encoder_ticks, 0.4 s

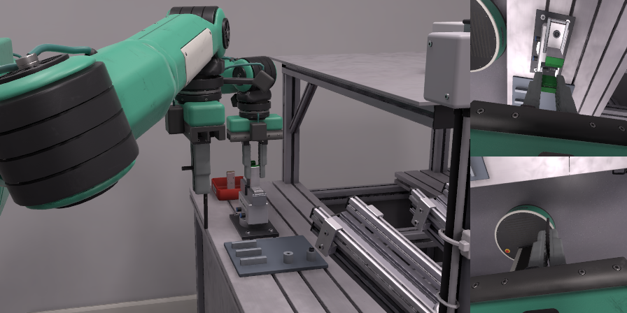R joints 108 63 -90 128 -74 98 -116, 431 -274 231, 0 -1 -100, 3 -100 1, 5. L joints 85 28 -80 93 85 -98 151, 616 100 131, 0 0 -100, 100 -5 0, 20. Torso joints 553. Base. Camera 289 -1053 473, 23 94 -25, 97 -24 -1
3278,2767,1027,3503,1208,3164,731,5,3010,2369,1141,3101,3020,938,3766,20,553,0,0,2048

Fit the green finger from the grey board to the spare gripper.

3278,2767,1027,3503,1208,3164,731,0,3009,2368,1141,3100,3020,938,3766,33,553,0,0,2048
